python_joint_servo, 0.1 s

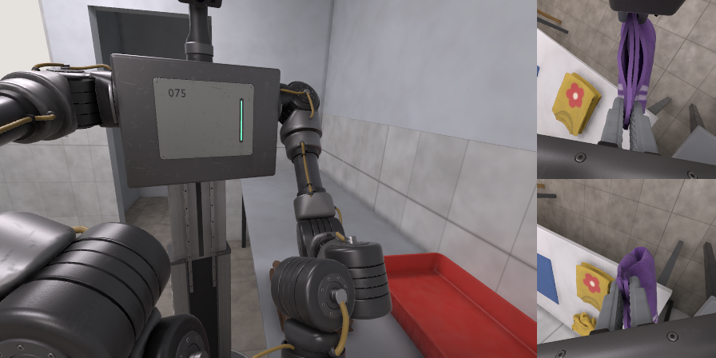R joints 82 19 -100 83 -57 -27 44, 658 -112 249, 46 11 -88, -86 -21 -47, 9. L joints 37 -7 -22 81 -58 -82 -6, 630 -4 252, 49 -19 -85, -87 -5 -49, 9. Torso joints 935. Base. Camera 727 -114 638, -87 39 -30, 40 92 4
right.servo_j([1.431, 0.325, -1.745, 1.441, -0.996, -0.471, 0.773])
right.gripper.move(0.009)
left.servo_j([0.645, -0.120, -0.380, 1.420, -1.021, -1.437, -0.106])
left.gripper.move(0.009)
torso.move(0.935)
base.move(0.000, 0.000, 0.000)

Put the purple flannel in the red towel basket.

right.servo_j([1.431, 0.326, -1.744, 1.447, -1.000, -0.475, 0.781])
right.gripper.move(0.005)
left.servo_j([0.642, -0.122, -0.375, 1.424, -1.028, -1.443, -0.108])
left.gripper.move(0.005)
base.move(0.004, 0.000, 0.000)
